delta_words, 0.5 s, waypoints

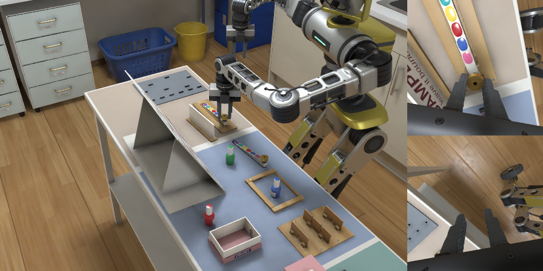R 140 823 1630, 0 100 0, 100 0 -3, 30. L 69 902 1308, 0 100 0, 100 0 -8, 25. Base. Camera 950, 0 61 80, 100 1 0

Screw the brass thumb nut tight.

R right 0 tipaway 0 L right 0 cw 64 close 6 B500500500
